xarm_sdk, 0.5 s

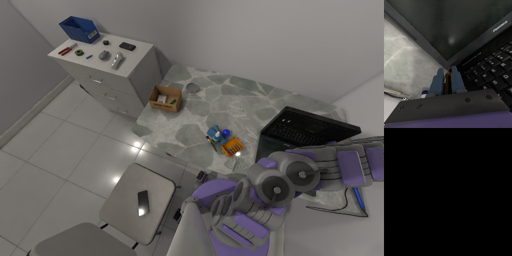R 601 -342 59, 21 4 -98, 30 95 10, 19. Base. Camera 25 173 795, 38 24 -89, 54 -84 0
arm.set_servo_cartesian([601.5, -342.1, 58.8, 174.1, 11.1, 161.5])
arm.set_gripper_position(174)
base.move(0.0, 0.0, 0.0)

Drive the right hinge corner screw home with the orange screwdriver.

arm.set_servo_cartesian([602.4, -348.6, 56.1, 184.2, 11.4, 209.3])
arm.set_gripper_position(0)
base.move(0.1, 0.1, 0.0)
